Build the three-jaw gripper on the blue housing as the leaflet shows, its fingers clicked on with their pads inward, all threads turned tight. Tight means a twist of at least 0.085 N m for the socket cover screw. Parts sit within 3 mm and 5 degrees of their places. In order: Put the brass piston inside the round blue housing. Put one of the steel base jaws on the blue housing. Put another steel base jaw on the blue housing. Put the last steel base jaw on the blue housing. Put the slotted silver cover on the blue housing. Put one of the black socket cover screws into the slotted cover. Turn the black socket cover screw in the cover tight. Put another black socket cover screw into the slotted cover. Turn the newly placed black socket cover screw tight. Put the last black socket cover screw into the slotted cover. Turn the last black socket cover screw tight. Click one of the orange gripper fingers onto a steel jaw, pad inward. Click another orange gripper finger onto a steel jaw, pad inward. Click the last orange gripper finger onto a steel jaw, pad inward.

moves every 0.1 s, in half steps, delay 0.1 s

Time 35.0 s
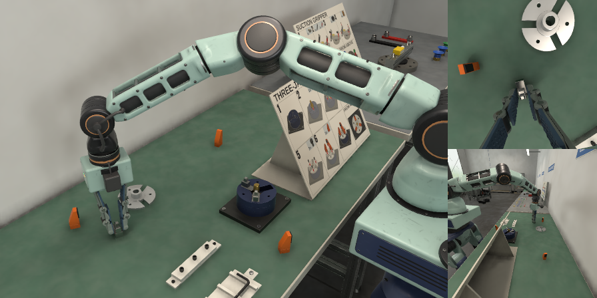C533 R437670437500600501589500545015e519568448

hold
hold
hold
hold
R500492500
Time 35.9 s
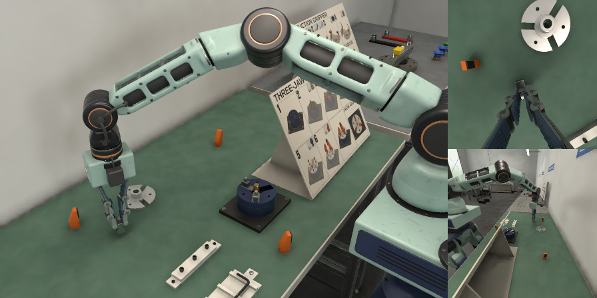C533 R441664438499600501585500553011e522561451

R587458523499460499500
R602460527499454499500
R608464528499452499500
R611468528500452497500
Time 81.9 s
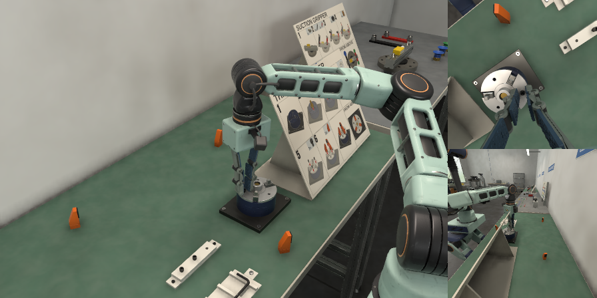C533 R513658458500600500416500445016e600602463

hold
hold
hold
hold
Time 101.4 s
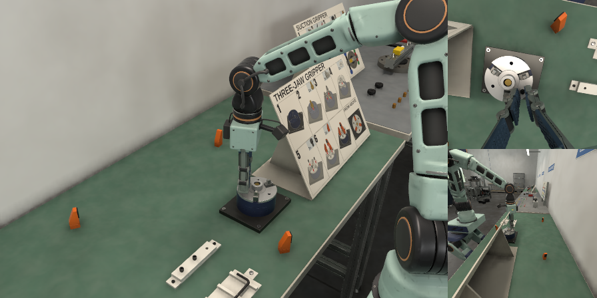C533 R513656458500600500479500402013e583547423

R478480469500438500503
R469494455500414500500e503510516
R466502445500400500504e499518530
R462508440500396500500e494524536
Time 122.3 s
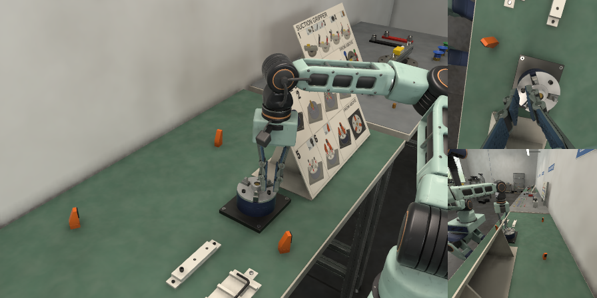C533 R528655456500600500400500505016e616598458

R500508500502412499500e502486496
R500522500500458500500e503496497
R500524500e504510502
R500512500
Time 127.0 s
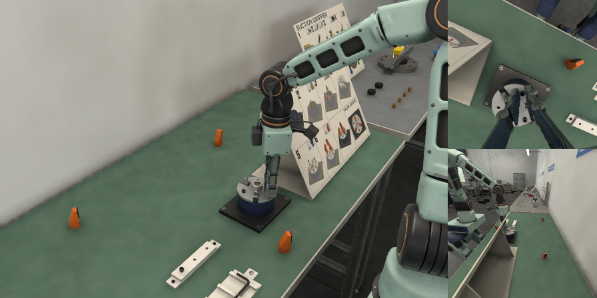C533 R529659456500600500505500400013e592543414

R500490500500498500500
R500478500500496500500
R500478500500460500500e526508512
R499488498500414500503e559534557
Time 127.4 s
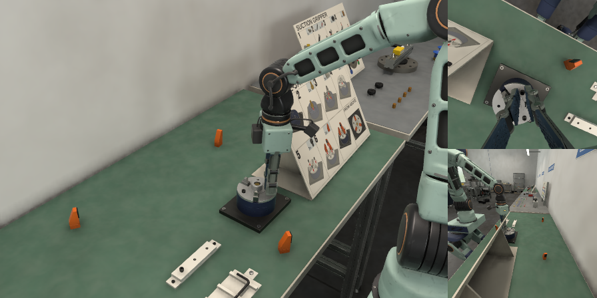C533 R529656456500600500506500400013e592543413

R500498503500390500500e564548572
R500500503500388500500
R499500498500388500500
R499500498500386500500e537548552
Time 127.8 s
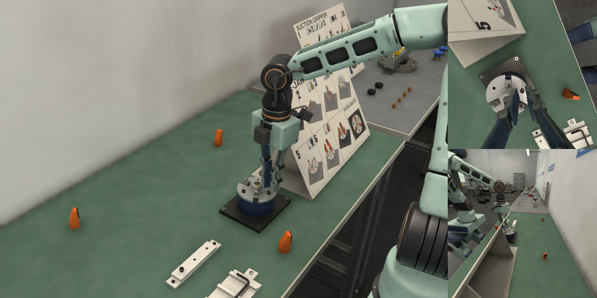C533 R529655456500600500580500440016e605553427

R500500500500386500500
R498500501500386500500
R499502498500388500500
R499502498501386502500
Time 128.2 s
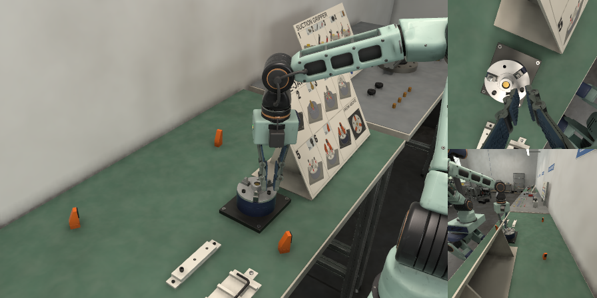C533 R528654456500600500598500522016e612564438

R500500500501386502500
R500500500500386500500
R499500498500386500500
R499500498500388500500
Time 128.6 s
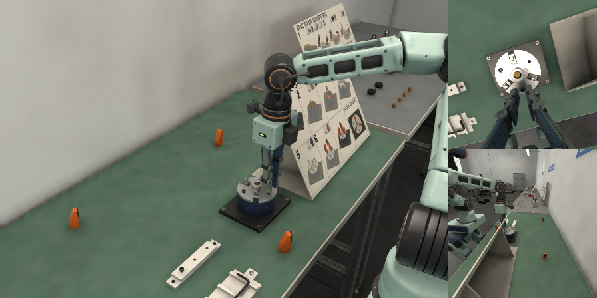C533 R528654456500600500555500584016e615572444

R500502500502386499500
R500502500502386499500e503554531
R502500499500386500500
R500500500500386500500
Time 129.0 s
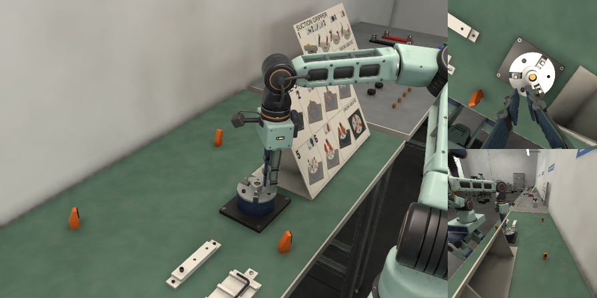C533 R528655456500600500472500596016e616584451

R500500500500384500500e495550525
R500500500500386500500
R500502500500386500500
R499502498500388500500
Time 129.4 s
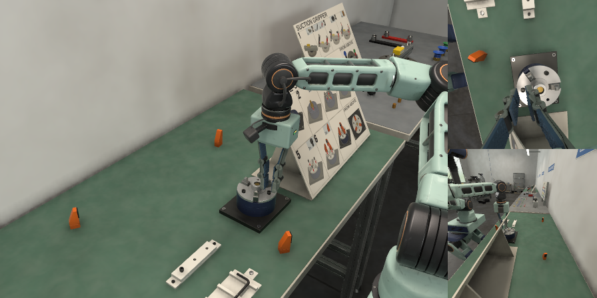C533 R529654456500600500408500540016e616595456

R500500500500386500500e497514505
R501500502501388502500e500502500
R502512499503426500500
R500526500502472499500
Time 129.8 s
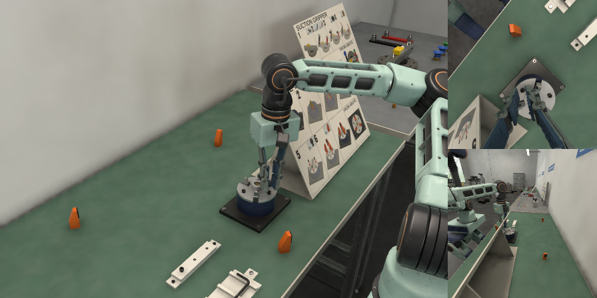C533 R528655456499600500413499450016e615600458

R500522500
R500510500500500500484
hold
hold
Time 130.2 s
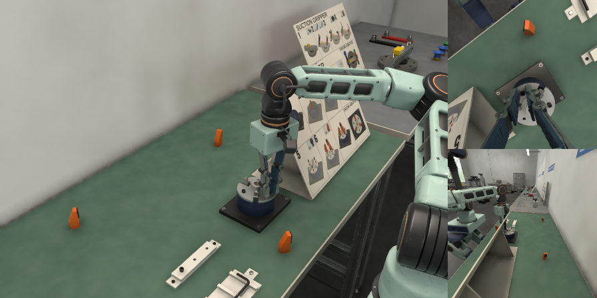C533 R528659456500600500416500445014e615601459

hold
R500500500500504500500
R500500500500540500500
R500500500498584501500
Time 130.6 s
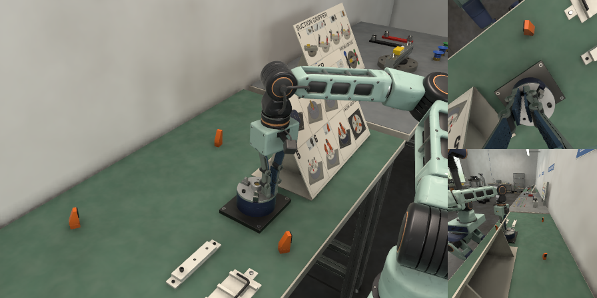C533 R528659456500600500413500450008e616599458

R500500500500606500500
R500500500499612498500e501456483
R500500500499616498500
R500500500500614500500e500456479
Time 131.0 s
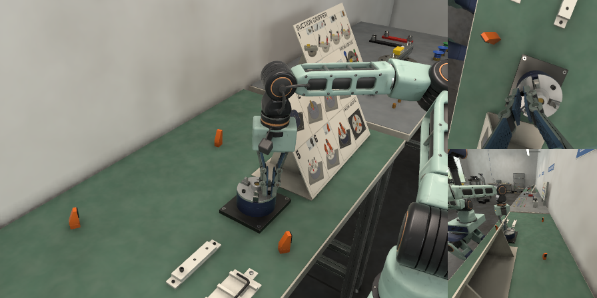C533 R528659456500600500402500517008e616592455

R502500499500614500500
R502500499500614500500
R502500499499614498500e492448472
R502500499499614498500
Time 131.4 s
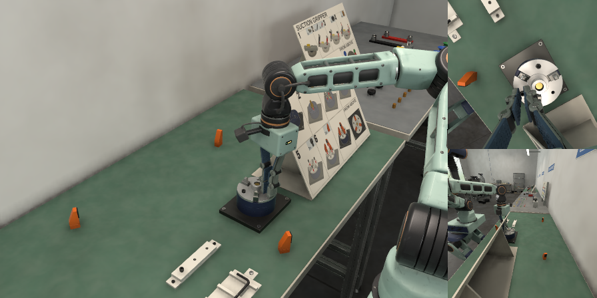C533 R528659456499600500460500592008e616579448

R502500499499614498500e487448469
R503500497499616498500
R503500497499614498500
R503500497499614498500e477448461
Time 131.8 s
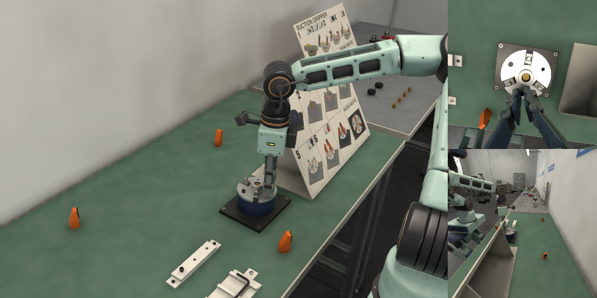C533 R528659456499600500534500594008e614570443

R503502497499614498500
R503502497497612497500
R502502496497614497500
R502502496499616498500e464456455
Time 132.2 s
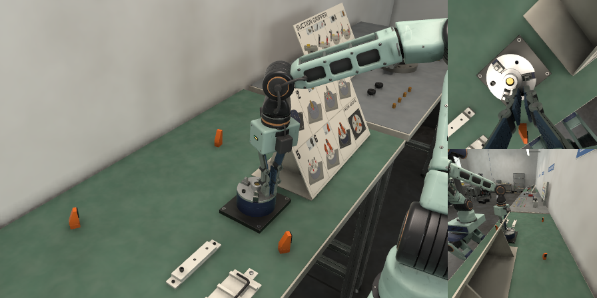C533 R528659457499600500594501535008e608558434

R502502496499614498500
R502502496499614498500
R500502497499614498500
R500502497499612498500e467476468
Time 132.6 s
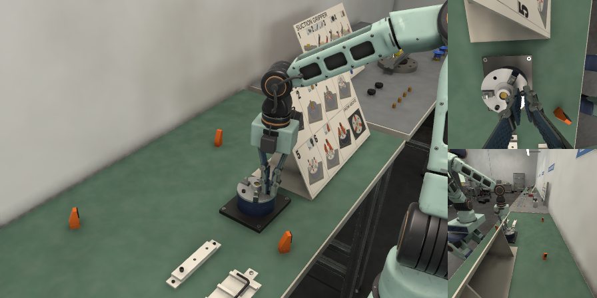C533 R529659456499600500580501441008e598547421

R500502497499614498500e477486480
R500502497499610498500
R500502500499574498500
hold
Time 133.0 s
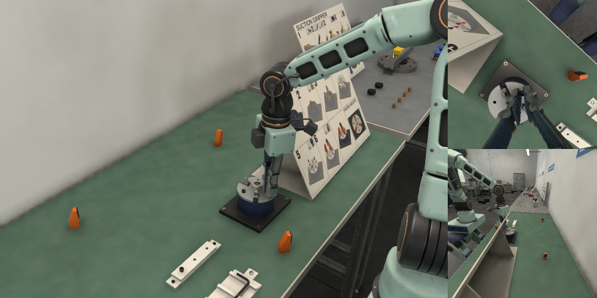C533 R529659456499600500518500402008e594544416

R500500500500504500500
hold
R500500500500500500510
R500500500500500500505
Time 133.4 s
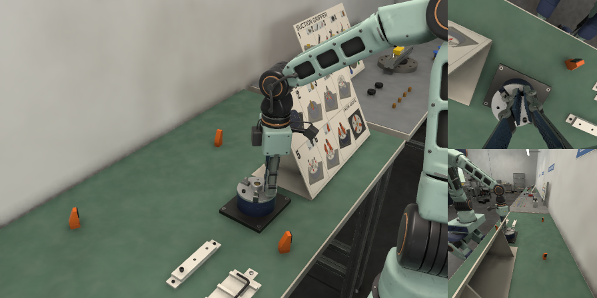C533 R529659456500600500505500400008e592544415

R500502500500500500505
R500490500
R500476500500496500500
R499478498500460500500e527510513
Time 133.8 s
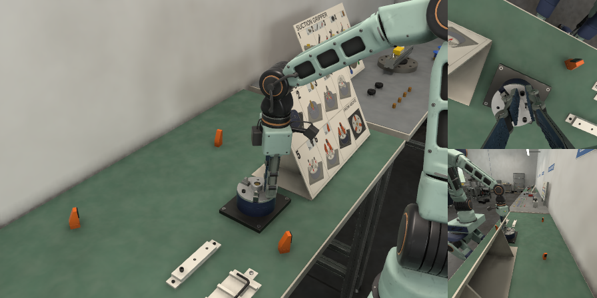C533 R529657456500600500505500400015e593543413

R500488500500414500500e550530546
R501496504500392500500e550536555
R498500501500386500500
R499500498500386500500e539542551
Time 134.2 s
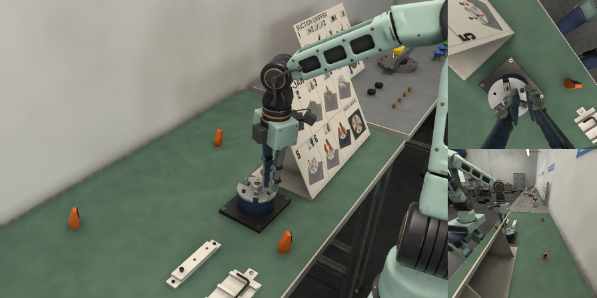C533 R529655456500600500556500417015e601548421

R500500500501388502500
R500500500501386502500
R499502498500386500500e529552552
R497502500502388499500
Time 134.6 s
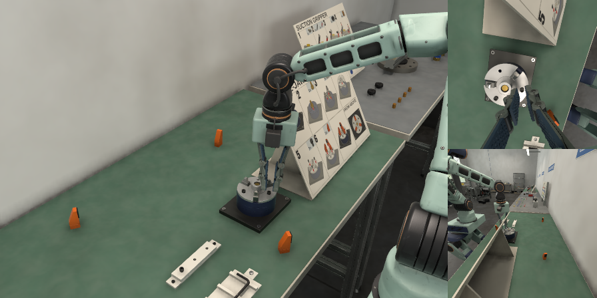C533 R529654456499600500600501490015e609557432

R500500500500388500500
R500500497500388500500e516542534
R500500500500386500500
R499500498500386500500
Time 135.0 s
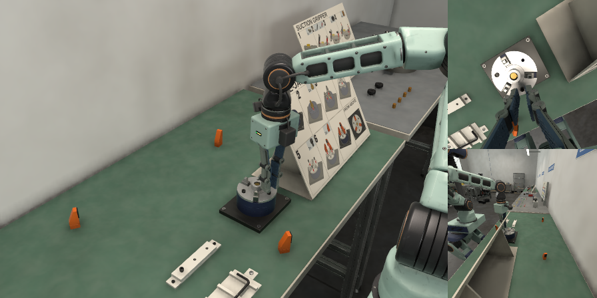C533 R528655456500600500572500570015e614568441

R500502500500386500500
R500502500501386502500e509556535
R500500500501386502500
R500500500500388500500e502554530
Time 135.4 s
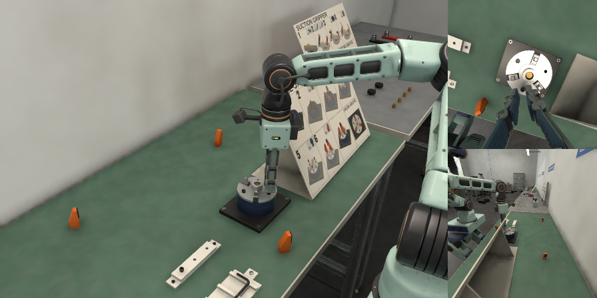C533 R528655456500600500492500600015e616580449

R499500498502388499500
R500500500502386499500
R502500499500386500500e495550522
R500502500500386500500
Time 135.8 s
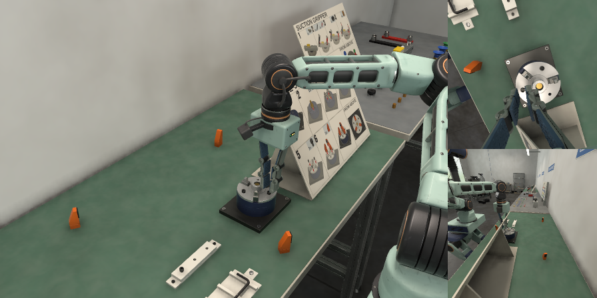C533 R528654456500600500419500559015e616590454

R500502500500388500500e493546519
R500500500502386499500e495530512
R501502502502390499500e499494498
R502512499500426500500
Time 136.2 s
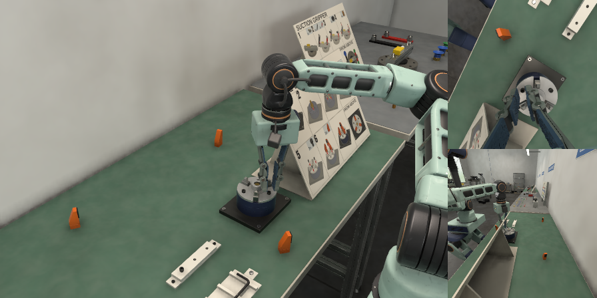C533 R528655456500600500403500475015e615600458

R499524498500470500500
R500522500
R500510500500500500485
hold
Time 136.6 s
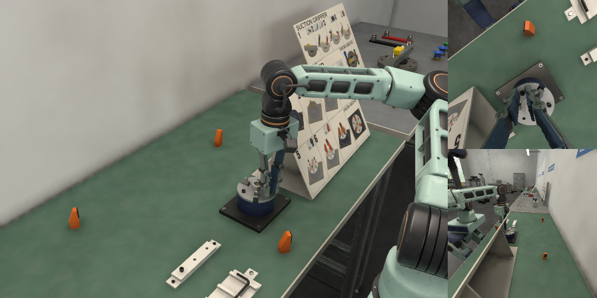C533 R529659456500600500417500445015e615600458

hold
hold
R500500500500504500500
R500500500500540500500
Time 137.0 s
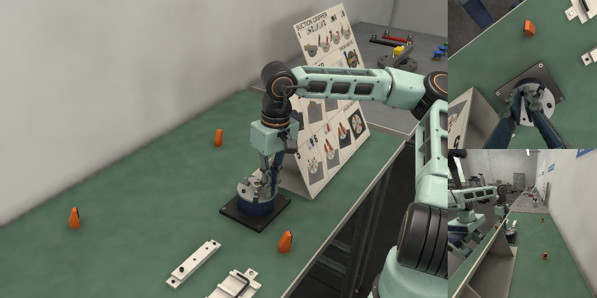C533 R529659456500600500417500445008e616601458

R500500500500586500500
R500500500500608500500
R500500500500614500500e502454480
R500500500499614498500
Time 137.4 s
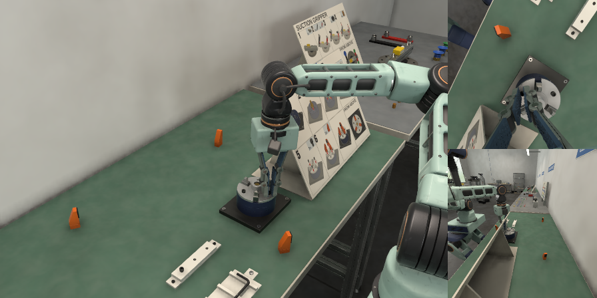C533 R528659456500600500400500507008e616591455

R501500502499612498500
R501500502500616500500e498450476
R503500500500616500500
R503500500499614498500
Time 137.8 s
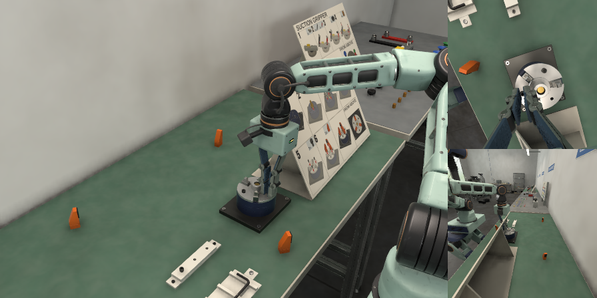C533 R528659456499600500441500581008e616580449

R503500500500612497500e487450469
R504500499500614497500
R504500499499616498500
R504502499499614498500
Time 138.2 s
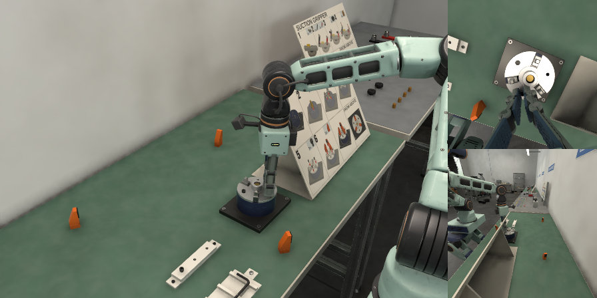C533 R528659456499600500513500599008e614572444

R503502497499612498500e476448463
R503502497499612498500
R503502497497614497500
R503502497497614497500
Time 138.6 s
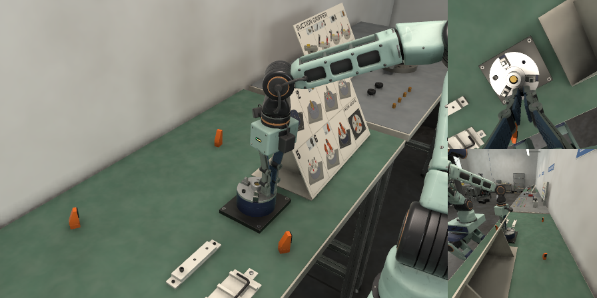C533 R528659457499600500584501554008e609560435

R502502496499614498500e462456453
R502502496500614497500
R502502496499614498500
R502502496499614498500e462470459
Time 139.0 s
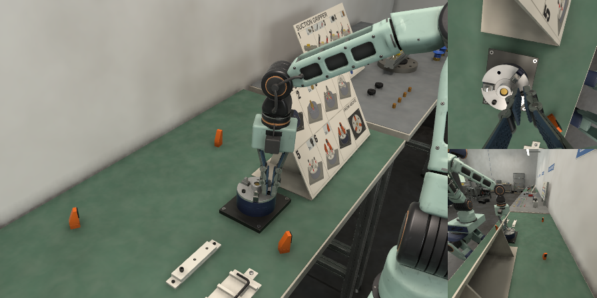C533 R528659457499600500595501470008e601550425

R500502497499614498500e475484477
R500502497499612498500e477488480
R500502497499608498500
R500502497499576498500
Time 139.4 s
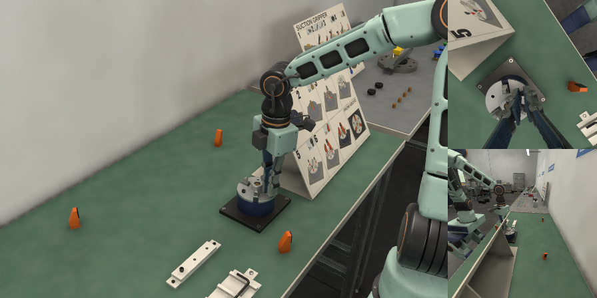C533 R529659456500600500538500408008e595545418

R499502498500530500500
hold
hold
R500502500500498500510
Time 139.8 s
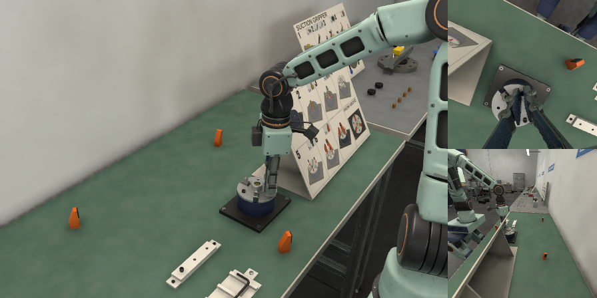C533 R529659456500600500505500400008e591543414

R500502500500498500505
hold
hold
R499496498500498500503
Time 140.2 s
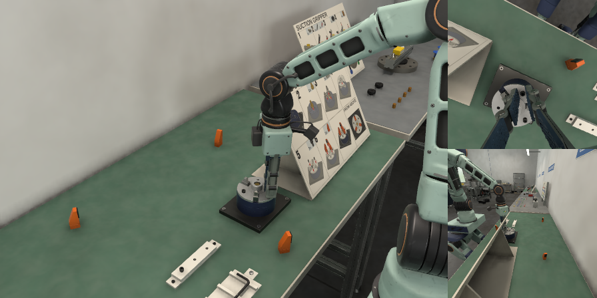C533 R529659456500600500505500400013e592543414

R499482498
R500474500500482500500e516500500
R501482502500438500500e540518531
R501494502500402500500e547530549
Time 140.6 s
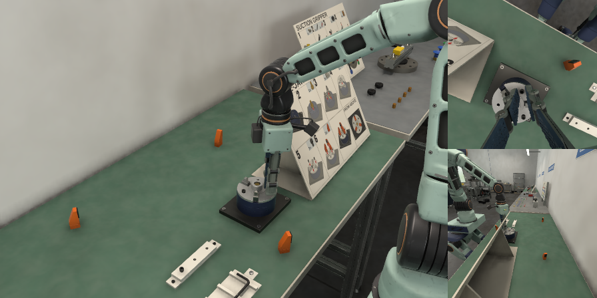C533 R529655456500600500511500401016e593543413

R498498501500388500500
R498500501500386500500
R498500501500386500500e539542551
R500500500500386500500
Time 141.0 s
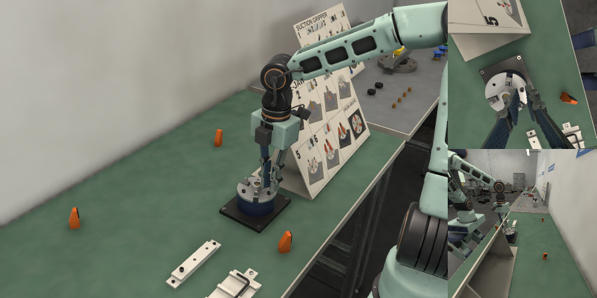C533 R529655456500600500586500449016e605552427

R500500500500388500500
R499502498500388500500e530552551
R499502498501388502500
R500500500501386502500e520542536
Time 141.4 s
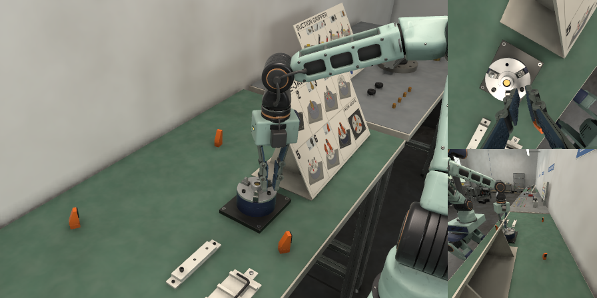C533 R528655456500600500598500522016e610560435

R500500500500386500500
R499500498500386500500
R500502500500386500500
R500500497502386499500
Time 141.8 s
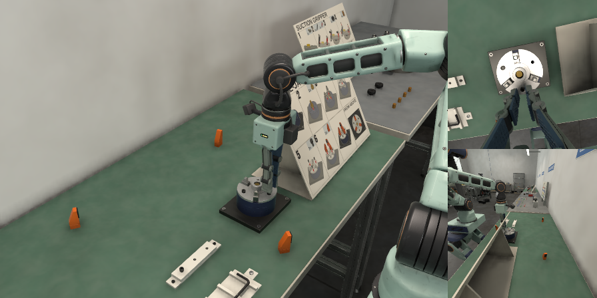C533 R528654456499600500536501593016e615574445

R499500498502386499500e506556534
R500502500500386500500
R501502502500388500500
R500500500500386500500e502550527
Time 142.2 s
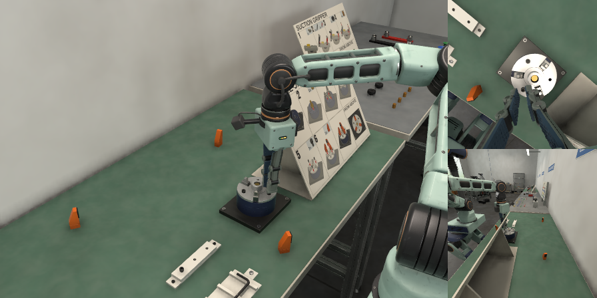C533 R528655456500600500461500592016e616583450

R499500498500386500500
R500502500500386500500e495548522
R502500499500386500500
R500500500502388499500
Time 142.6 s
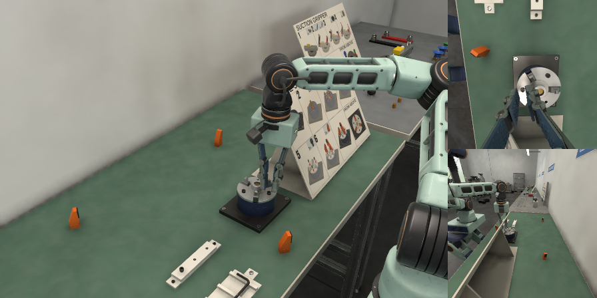C533 R529655456500600500402500519016e616596457

R500500500503386500500
R500506500500404500500e501506502
R500520500500450500500e505484493
R500524500
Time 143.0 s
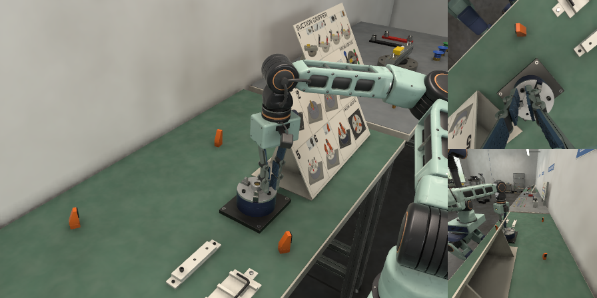C533 R528656456500600500415500447016e616598458

R500516500
R500506500500500500484
hold
hold
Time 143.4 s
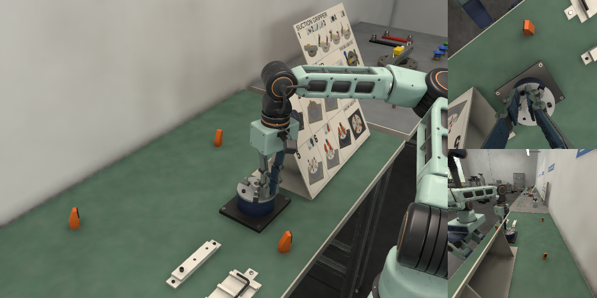C533 R528659456500600500416500445016e616598458

hold
hold
hold
R500500500500518500500
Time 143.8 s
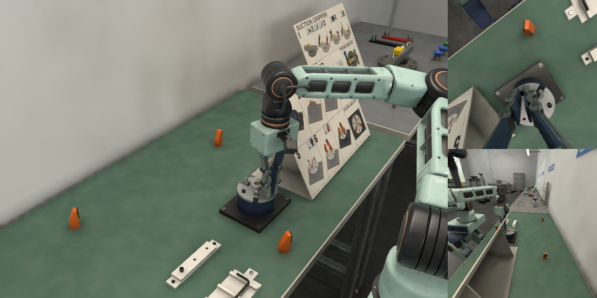C533 R528659456500600500416500445008e616598458

R500500500500564500500
R500500500500600500500e503462485
R500500500499614498500
R500500500497616500500
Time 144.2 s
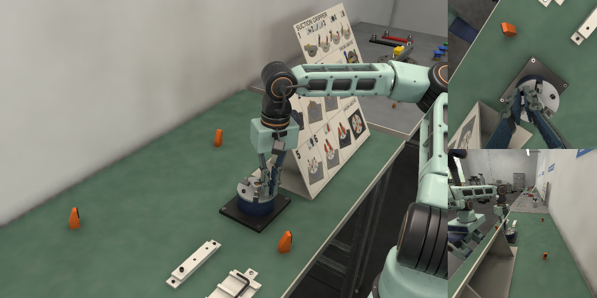C533 R528659456500600500401500485008e616593456

R500500500500616500500e502452477
R502500499500616500500
R503500500499618498500
R503500500499618498500e491448471
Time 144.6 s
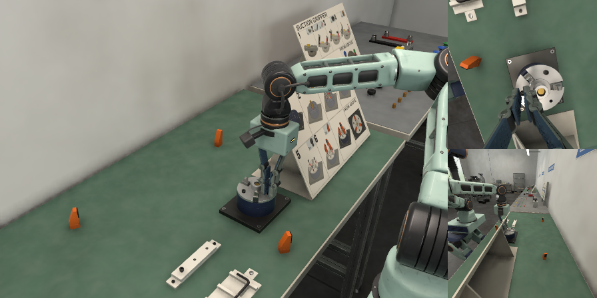C533 R528659456499600500426500567008e616583451

R503500500500616497500
R503500500500616497500
R504500499499614498500e484448463
R504500499499616498500
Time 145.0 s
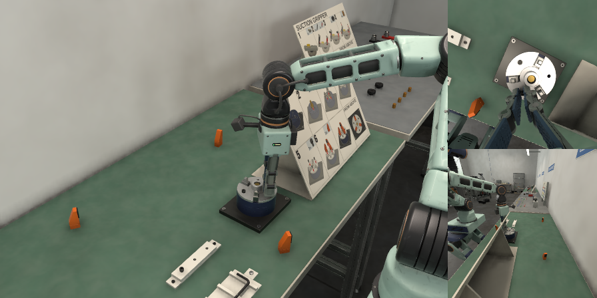C533 R528659456499600500506500600008e613571444

R503500497499616498500
R503500497500614497500e471448457
R503500497499616498500
R503500497499616498500
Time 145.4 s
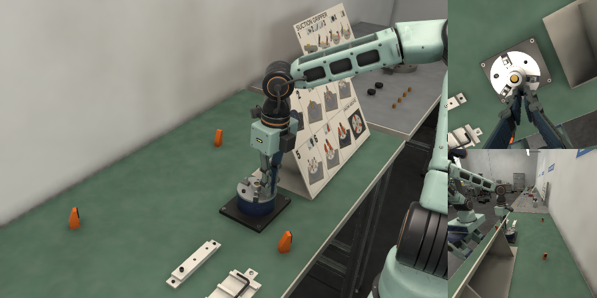C533 R528659456499600500587501549008e607557432

R503500497497616497500
R502502496497614497500
R502502496499614498500e459466456
R502500496500598497500
